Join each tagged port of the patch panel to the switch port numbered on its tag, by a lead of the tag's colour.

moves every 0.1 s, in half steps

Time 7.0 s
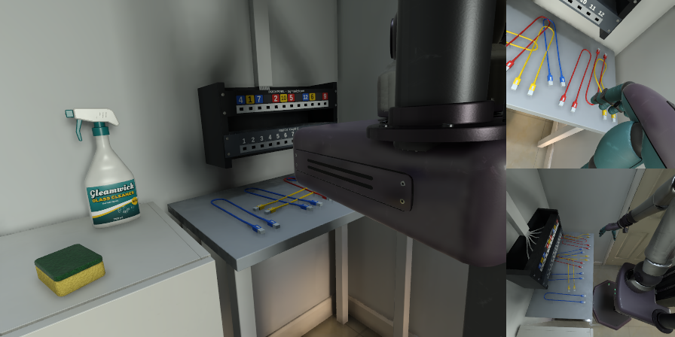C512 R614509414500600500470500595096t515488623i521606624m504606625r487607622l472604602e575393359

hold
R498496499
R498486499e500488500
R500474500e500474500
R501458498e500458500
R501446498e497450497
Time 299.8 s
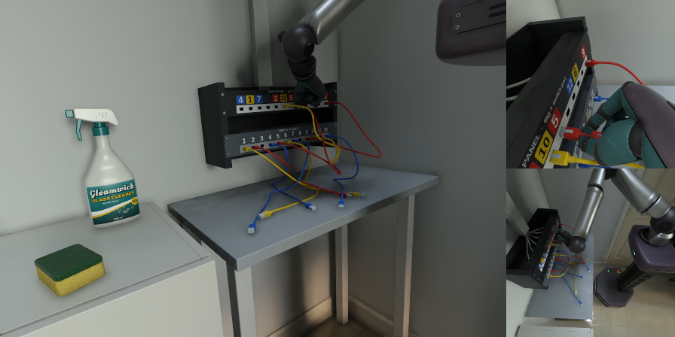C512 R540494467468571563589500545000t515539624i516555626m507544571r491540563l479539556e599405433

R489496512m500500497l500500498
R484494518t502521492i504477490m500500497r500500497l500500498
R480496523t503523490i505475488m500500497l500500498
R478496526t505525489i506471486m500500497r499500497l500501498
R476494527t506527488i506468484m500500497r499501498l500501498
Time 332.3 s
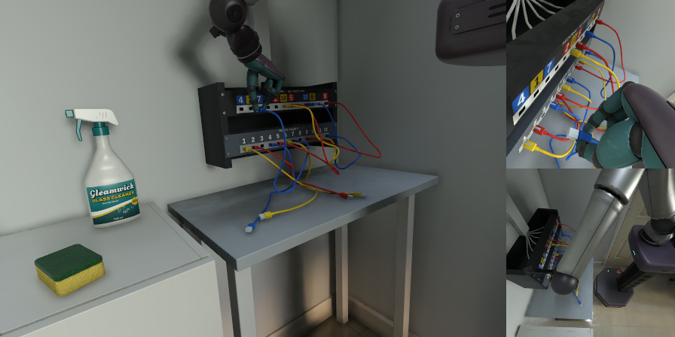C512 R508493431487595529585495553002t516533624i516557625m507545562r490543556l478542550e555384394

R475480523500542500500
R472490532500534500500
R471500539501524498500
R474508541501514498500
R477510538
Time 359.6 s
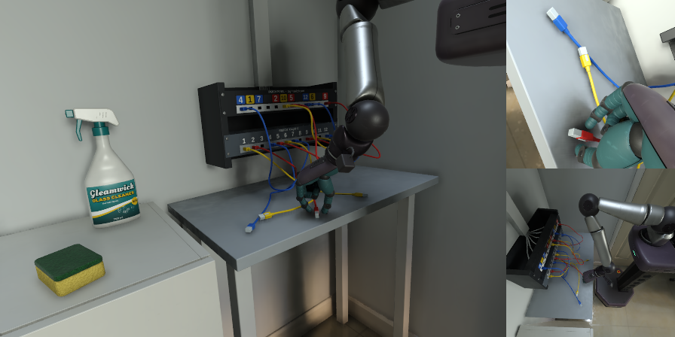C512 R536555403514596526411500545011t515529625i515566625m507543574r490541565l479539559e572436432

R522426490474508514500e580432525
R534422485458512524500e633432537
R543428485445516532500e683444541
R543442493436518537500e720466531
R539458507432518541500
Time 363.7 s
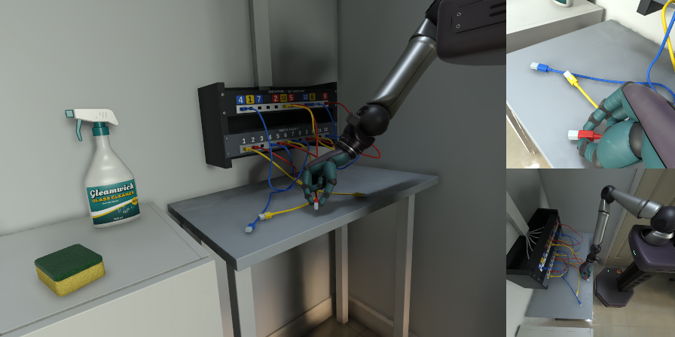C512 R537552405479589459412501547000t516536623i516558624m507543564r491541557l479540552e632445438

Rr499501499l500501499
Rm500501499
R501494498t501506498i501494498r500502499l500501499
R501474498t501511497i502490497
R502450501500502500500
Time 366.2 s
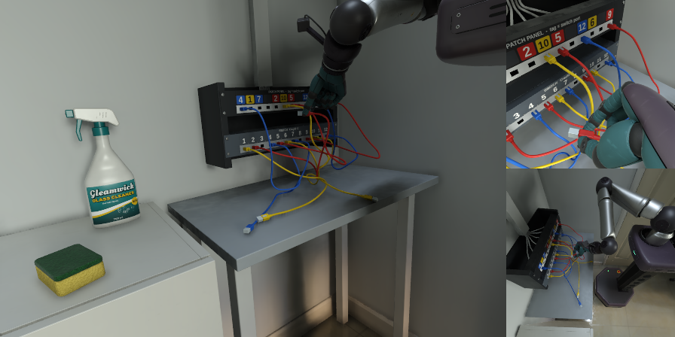C512 R539498432452581532556500583000t516538623i516557624m507545563r490543556l478542551e619434440

R484450555512568492500e384430496
R479458551517562478500t501522490i504478490r500501499e360422483
R477468541523552462500t502523490i505477489e342422470
R478478531527542452500t502526488i505474487e331424453
R479486521529532443500t503529486i506471485e324422433
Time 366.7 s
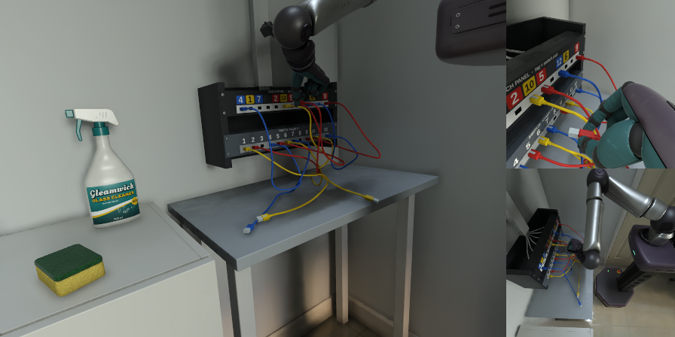C512 R536492443486581557580476555000t516538623i516557624m507545563r490543555l478542551e592419437

R483492517532526440500e322428412
R482494514533520438500e322446397
R484498512536514438500e328468383
R485500511539508438500e335492373
R488504508542504441500e344522368
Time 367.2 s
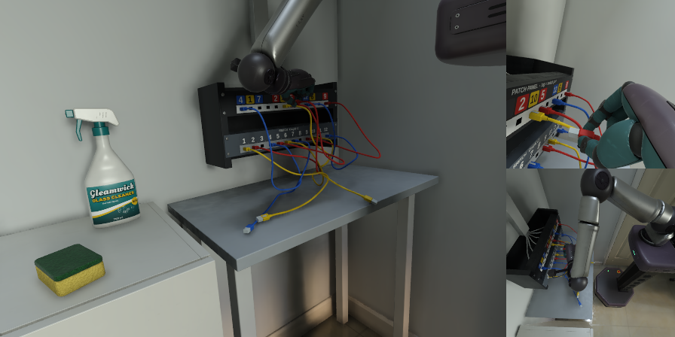C512 R534492446525562574565433534000t516538623i516557625m507545563r490543555l478542551e558409417

R488504508543502442500e357544363
R489506509546500445500e371570362
R491508511548498446500t502526488i505474487e388590364
R491508511549496447500t503529486i506471485e407612373
R491508513552494450500t502526488i505474487e427630383
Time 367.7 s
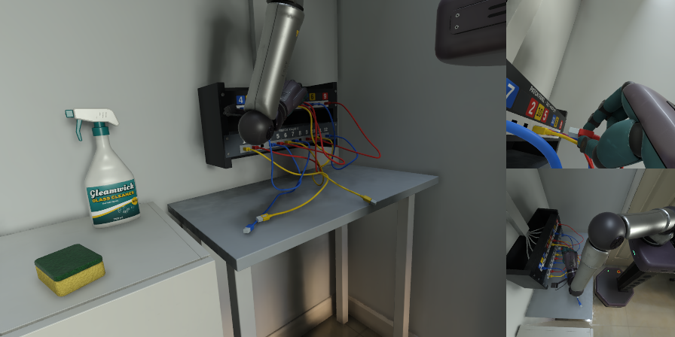C512 R532492449541522588534406508000t517538623i516557625m507545563r490543555l478542551e532423390

R490510518552492453500t501523490i504477489
R486512525551490457500t500515495i503484494m500501499e469652411
R479514532546490463500t500512496i502487495e487656427
R474512538532492475500e500630449
R471512541518494486500e508594473
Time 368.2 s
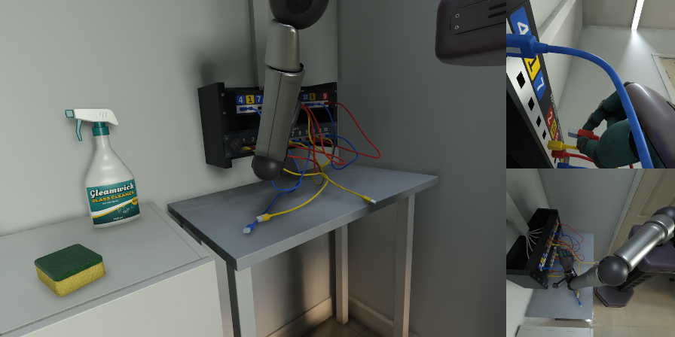C512 R528494455537484591509403479000t517538624i517557625m507546562r490543555l478542551e526452373

R479506532t500516494i502484494m500500501e508554488
R488504519t500519492i503481492
Rt501523490i504478490
Rt500515494i503485494
Rt499512495i502487495
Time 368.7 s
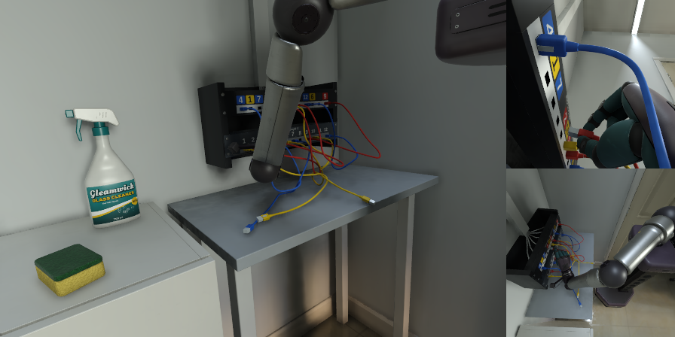C512 R525494458536482591508403477000t517538624i516557625m507546563r490543555l478542551e527458372

hold
hold
hold
R507498501
hold
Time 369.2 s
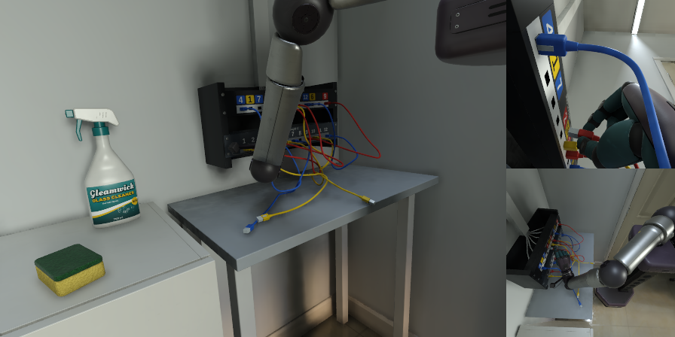C512 R525494458536482592508403478000t517537623i516557625m507546563r490543555l478542551e527458372

hold
hold
hold
R502498501494500500500
R502498501490498499500e493490483
R500496503486498501500e491484474
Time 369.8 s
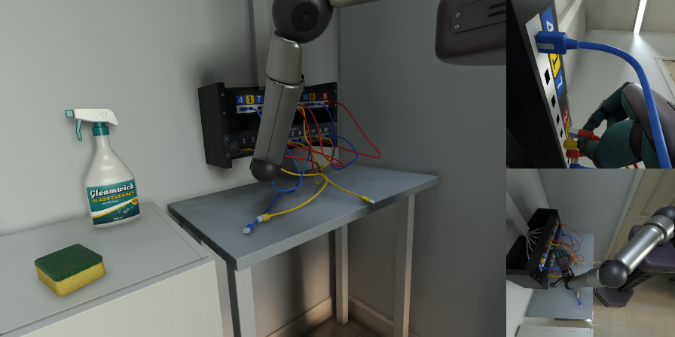C512 R526494459536484592508402480000t517537623i516557625m507546563r490543555l478542551e527457371

R502496501484498500500
R499496502483498501500
R502498501484498500500
R500498503489498501500
R500498503
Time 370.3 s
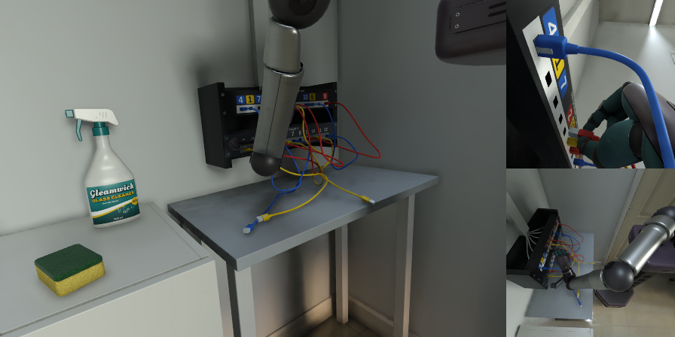C512 R525494459534493594508401490000t517537623i516557625m507546563r490543555l478542551e525453367

hold
R500496503
hold
hold
R503498500
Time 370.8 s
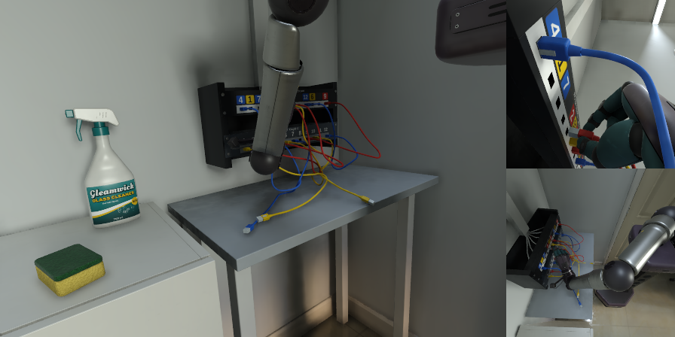C512 R525494460534495594508401491000t517537623i516557625m507546563r490543555l478542551e525452367

hold
R504498498500502497500
R503498497501502493500
R503500497501504490500e501516490
R503500497502504489500
R504500498502504489500e502524480
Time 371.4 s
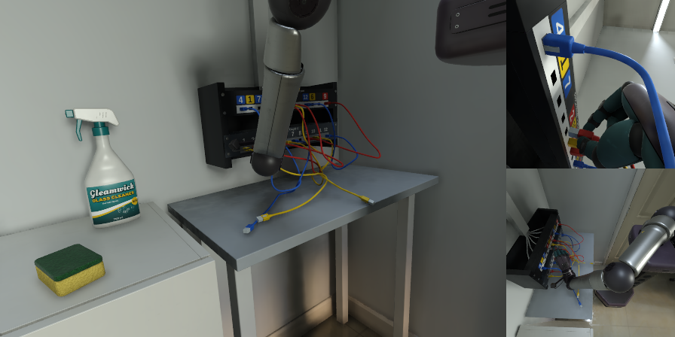C512 R525494459535492593503401490000t517537623i516557625m507546563r490543555l478542551e525454366

R505498497502504489500
R504498498501504490500e501522477
R502498501501502493500
R500498503
hold
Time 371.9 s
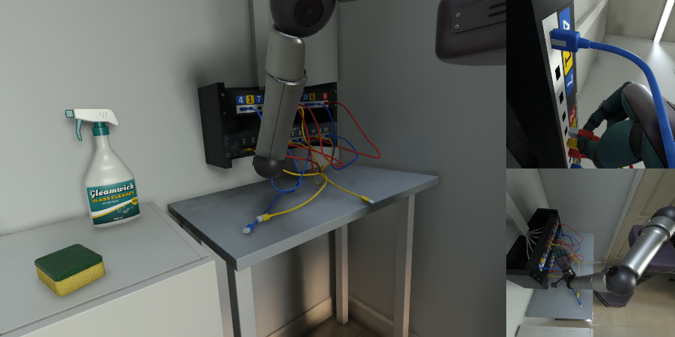C512 R525494459537489592497401489000t517537623i516557625m507546563r490543555l478542551e525457363

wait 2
R502498501
R499498504
R498498506
R498498506
R498498506
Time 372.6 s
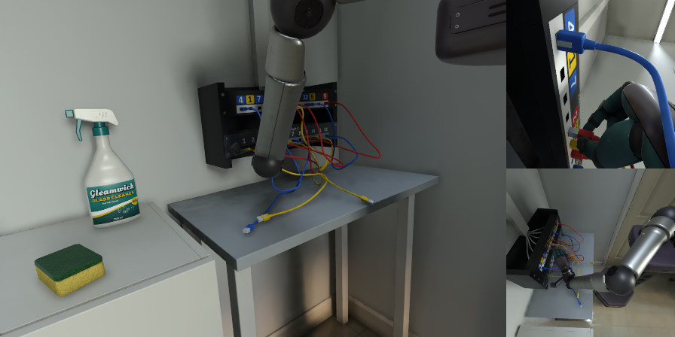C512 R524494460537489592497401489000t517537623i516557625m507546563r490543555l478542551e525458364

R500498506
hold
hold
R502498501t499516494i503484493
Rt500519493i504481492
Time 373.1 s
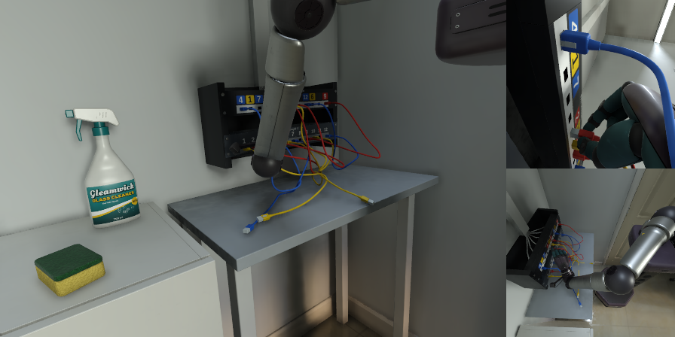C512 R524494461537489592497401489000t516537623i516557625m507546563r490543555l478542551e526458364

Rt501522491i504478490
Rt501525489i502475488
Rt502527487i499473485
Rt504526488i503474486
Rt504518493i503481492m500500499
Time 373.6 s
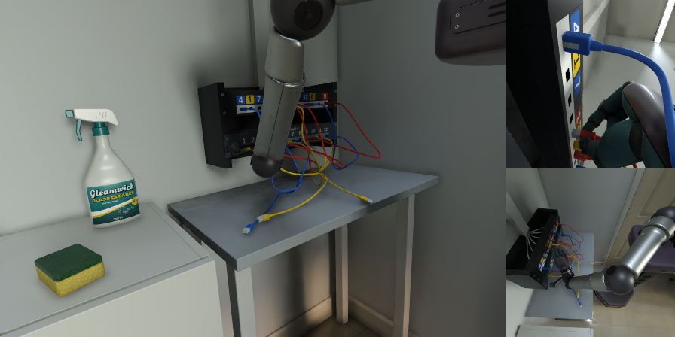C512 R523494461536489592497401489000t514538623i516556624m507546563r490543555l478542551e526458364

Rt503512496i502488495
Rt503512496
R502500501t502516494i498484493
Rt503513495i501488495
Rm500500501
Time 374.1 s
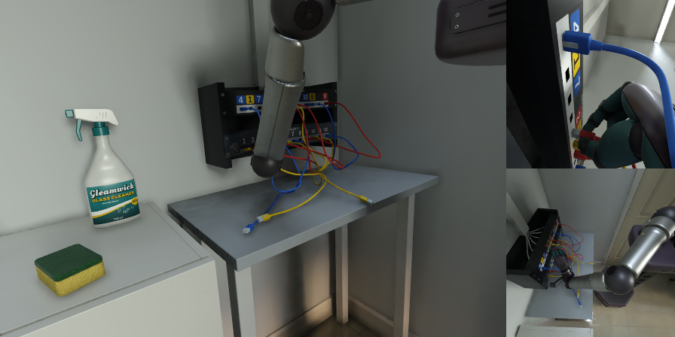C512 R523494461536489592497401489000t515537624i517557625m507546562r490543555l478542551e526458364

Rt504514495
R502498501t504517494i502485494
R499498507
R496498510t504518493i502484493
R495498512t504521491i502479491
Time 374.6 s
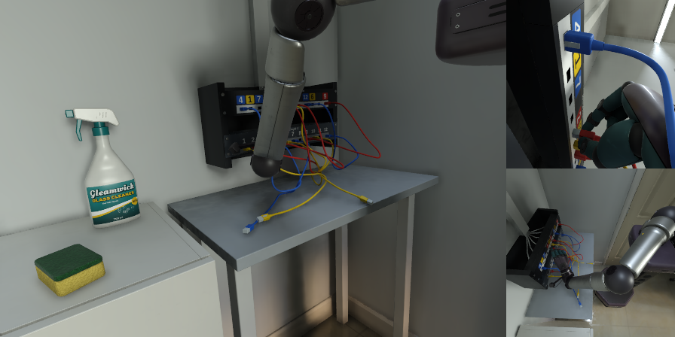C512 R523494461537489592497401489000t515538623i518557625m507546563r490543555l478542551e526458365

R494500513t505525489i502475488
R494500513t506529486i503472485
R498500511t508532483i506469482
Rt508533482i506467481
R501498508t508527487i505473486
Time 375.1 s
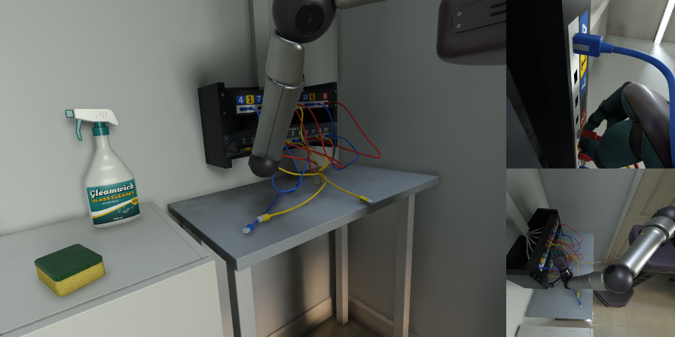C512 R522494462537489592497401489000t514539623i516557625m507546563r490543555l478542551e526459366

R502498504t507519492i504481492
R504498501t503509497i501491497
R504498498t500499500i498500500
Rt497498500i493502500
R504498498t499497500i498503500
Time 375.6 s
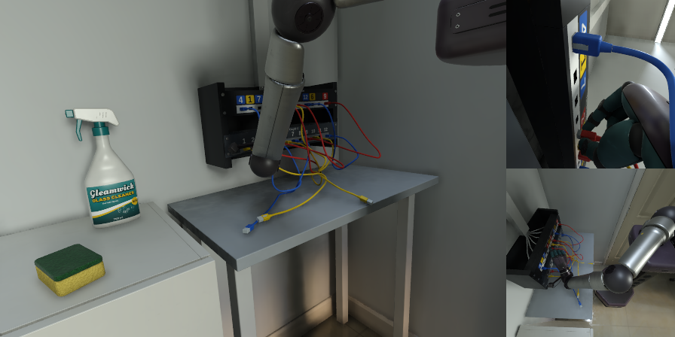C512 R522494463536489592497401489001t514536623i517559625m507546563r490543555l478542551e526459366

hold
Ri499501499
R504498498t501498500m500500501r500499501l500500501
Rt501497500i500501500m500498504r500498504l500499504
Rt501497501i500502501m500497506l500499503
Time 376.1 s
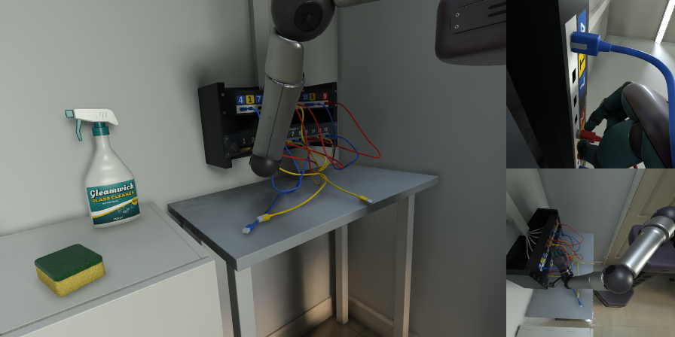C512 R523494462536489592497401489005t514533623i516561625m507544565r490542558l478541553e526458366

Rm500499504r500498506l501498505
R505498497498498499500m500500503r500499504l500499503
R513498485494492498500m499500502l500500503
R519498472489486498500t500499500r500500502l500500502
R522496469482484508500m500500502r500500502
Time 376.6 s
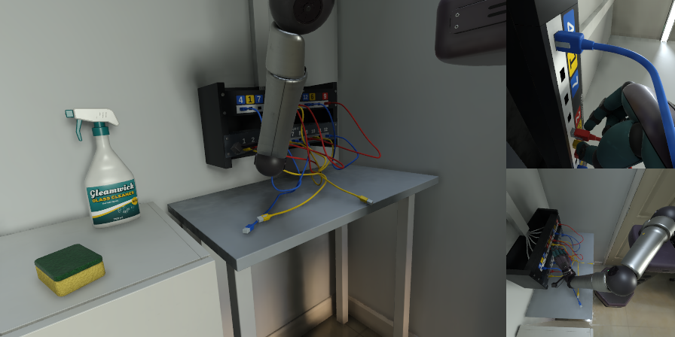C512 R524494460532492594496400493007t515531624i516563626m506543570r490541563l478540558e525456363

R521494470477486520500m500500502l501500501
R516492482475492531500m500500502r500500502l501500501
R509492489476496540500m500500502
R505492497476498543500m500500502
R504492498477498544500m500500502l500499501e499426502
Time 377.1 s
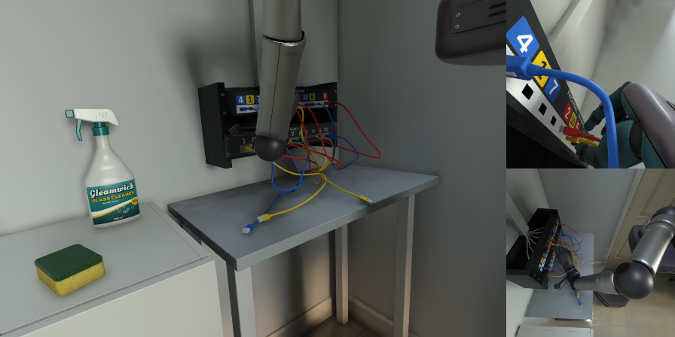C512 R526494457526512596516402508007t514531624i516563626m506543572r490541565l479540559e523442359

R506492500474500544500m500501502e501424496
R506492500474500544500e504422501
R506492500474500544500
R506494500476500545500
R506492502476500545500
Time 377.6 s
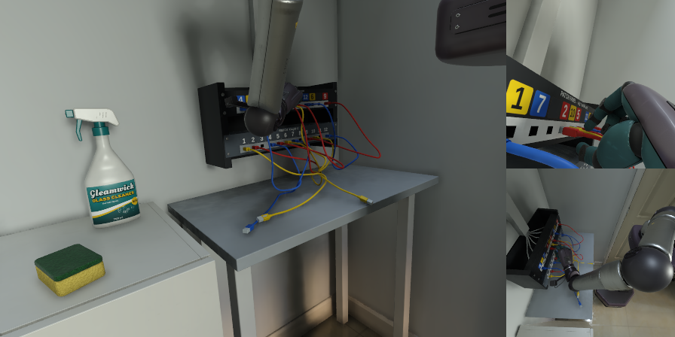C512 R526494457518535592544414525007t514531624i516562626m506544574r490540566l479539560e524426359

R506494502476500545500
R506492502476502545500
R507494501474502544500
R507494501474502544500e526424513
R507494501476502543500
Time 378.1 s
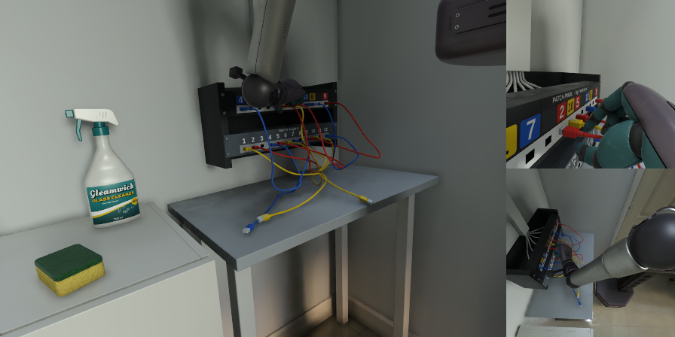C512 R526494457503556583570439538007t514531624i516562626m506544574r490540566l479539560e528410363

R507494501476502543500
R507494501477502544500
R506496502476502543500
R506496502476504543500
R507496504476504540500
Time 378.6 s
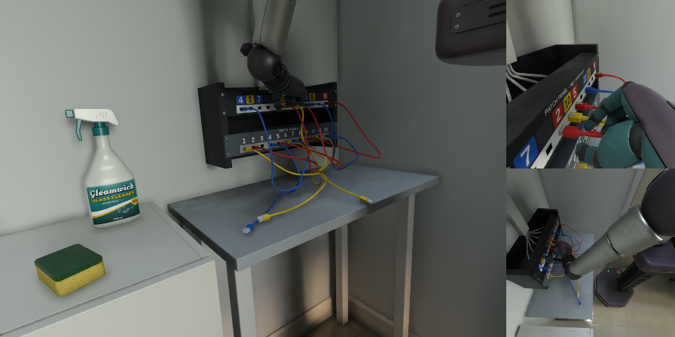C512 R526494458486567573584470544007t514531624i516562626m506544574r490540566l479539560e535396366

R506496505478504537500
R505498504481502534500
R505498504484502531500
R506498502486502528500
R504498501490502523500
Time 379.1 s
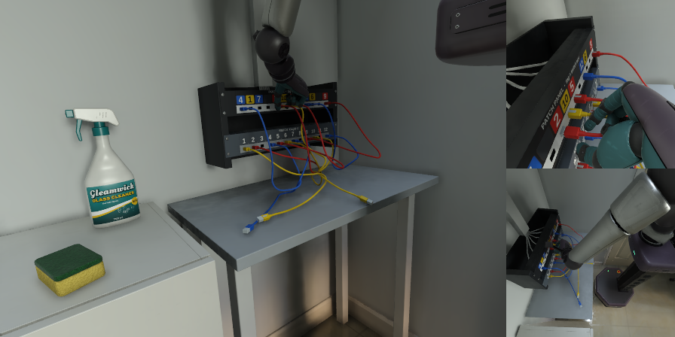C512 R526494458472571564589495545007t514531624i516562626m506544574r490540566l479539560e542387371

R506498500494500516500
hold
hold
hold
hold
Rt500505500i500495500
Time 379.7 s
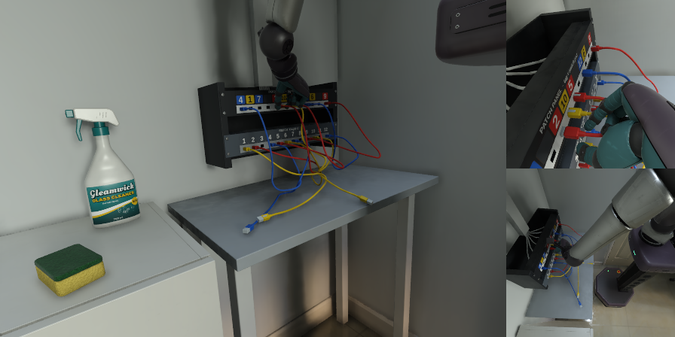C512 R526494458468571563589500545007t514531624i516562626m506544574r490540566l479539560e544385371

hold
Ri500494500
Rt501504500i501494500
Rt501504500i501494500
Rt500504500i501494499
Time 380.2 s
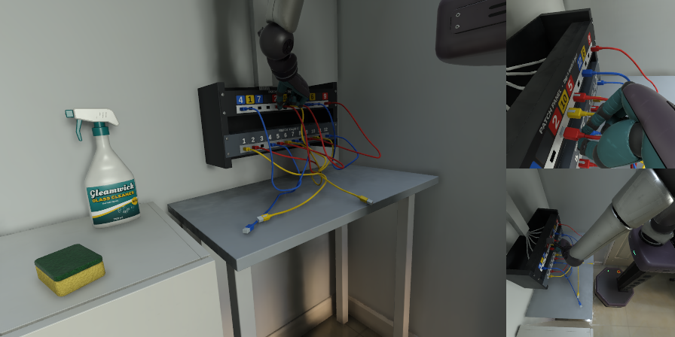C512 R527494458468571563589500545000t515536625i516555626m506544574r490540566l479539560e544385371

R502498501t500502500
R496498507t501513496i502485495m500500498r500500499l500501499
R491498513t502521492i504476490m500500497r500500497l501500497
R485496517t504528487i506470485m500500497
R481494521t504529487i506469484m500500497r500500497l501501497e495510506
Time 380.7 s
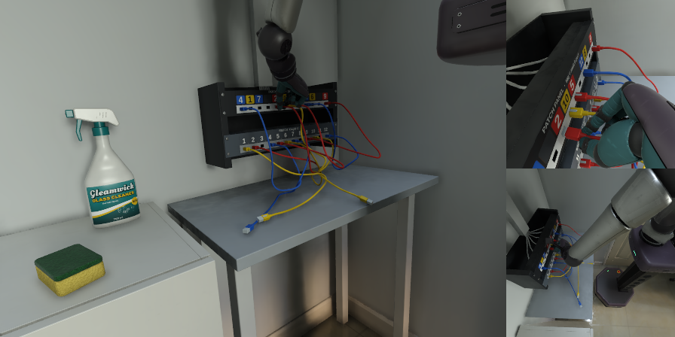C512 R526493459469571563589500545000t513539624i516554626m506544571r490540563l479539557e544385372

R478494526t505528487m500500497r500500497l501500497
R478494528m500500497
R476494527m500500497r500500497l500500498
R473494527t506526488m500500497r499500497l500500498
hold
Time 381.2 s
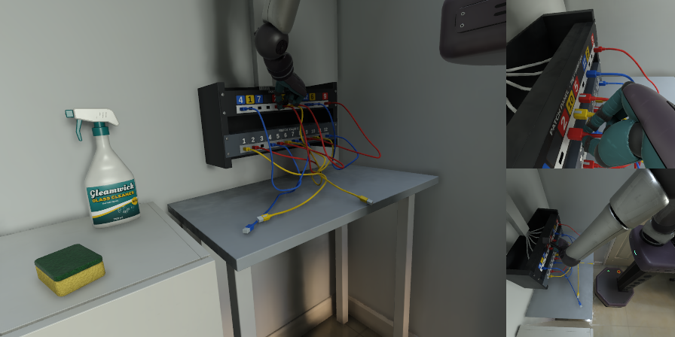C512 R525493460470572563590499544000t511541623i516556627m507544567r490540559l479539554e543386373

R477496523t507523489i506468484m500500498l500500499
R485498517t506513495i504479491m500500501r500500501l500500501
R493498508t505498500i501496497m500500506r500500504l500500503
R503500497t504489502i499506499m500499508r500502506l500501505
R509500492t504487502i499506498m500498504r500500506l500500506
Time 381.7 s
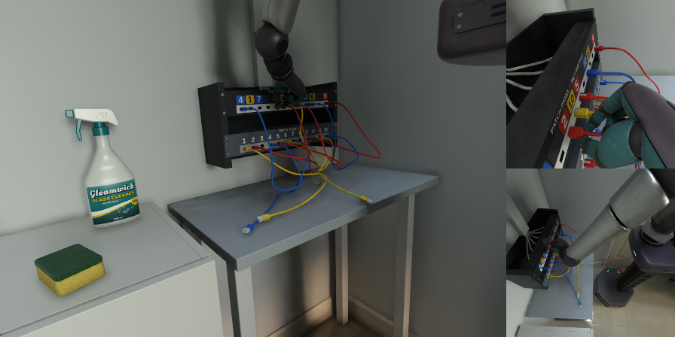C512 R525493460469571563590500544000t513539623i516559626m507544571r490540562l478539556e543386373

R511500491t503488502i500506499m500500502r500501503
Rt501495500i500504499m500501501r500500502l500500501
Rt500499500i500502500r500500501l501500500
Rt499501500i499500501
Rt499501500
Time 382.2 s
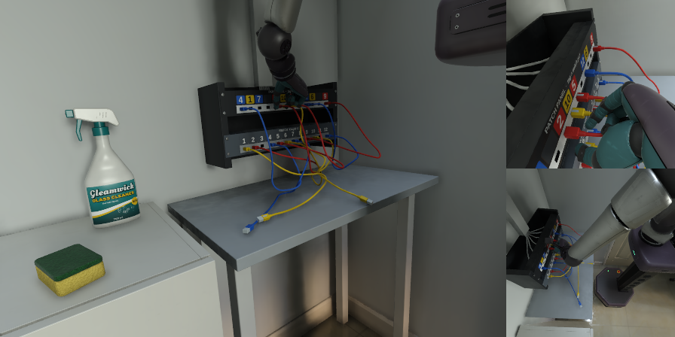C512 R526493459468571563589500545010t515529625i515565626m507544574r490541566l479539559e544385372

R503498500i500499500
R508484491t500501500
R516466479i500499500
R529456467500488497500
R543458458498470493500
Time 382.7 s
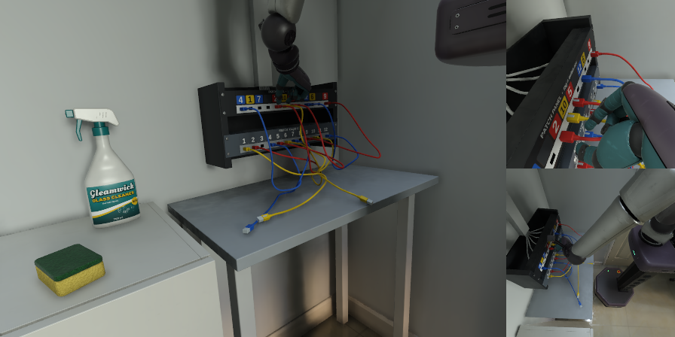C512 R528489456467571562588499548008t515530625i515564626m507544574r490540566l479539559e546381369

R548474460498454490500
R547492464496444489500
R542510470496440489500t500498500i500502500
R541520475498442487500e520486517
R537524476498442487500e536482561
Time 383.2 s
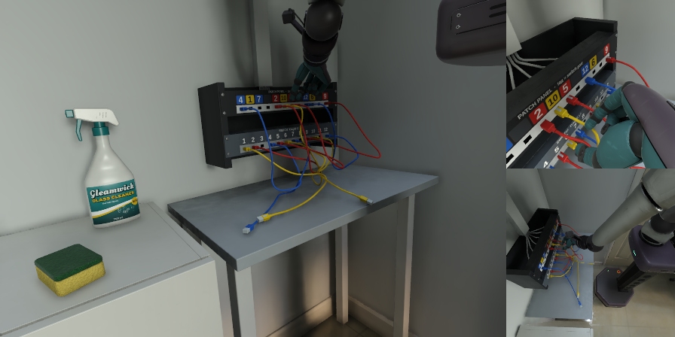C512 R536488449452575546564494577010t515529625i515565626m507544574r490540566l479539559e552375364

R535526478499436486500e553480600
R535530478501428487500e558488615
R534534477503422487500e553504619
R534538474505416488500e546520618
R534540474508412488500
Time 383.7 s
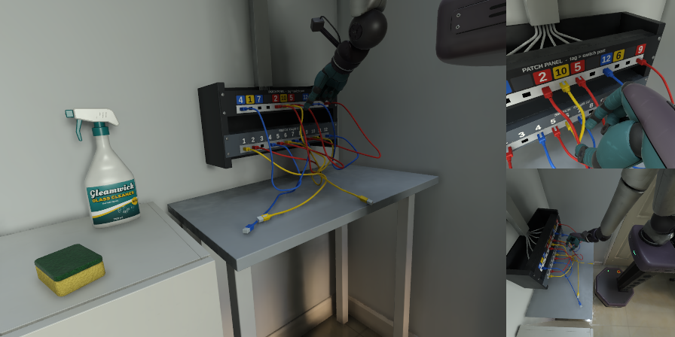C512 R542495445444580521518487598011t515528625i515565626m507544574r490540566l479539559e561374385

R535544475508410488500
R537546476509410489500
R538548478512410489500
R538548478515410492500e519570594
R538548478515410495500e513576586
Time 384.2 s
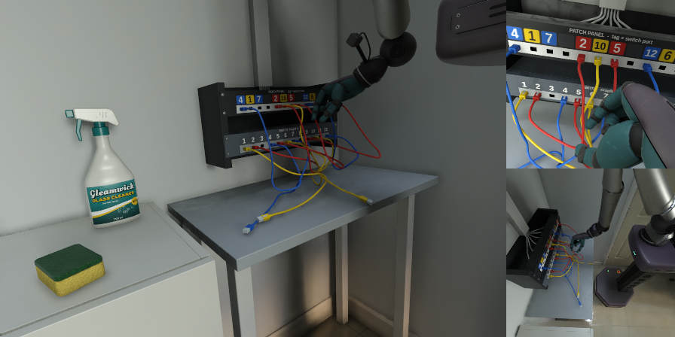C512 R549505439446584493458480589011t515528625i515565626m507544574r490540566l479539559e567384406

R537550479517410496500
R537552479515410498500
R535552478516410500500
R535552478516412503500
R534552479516412506500
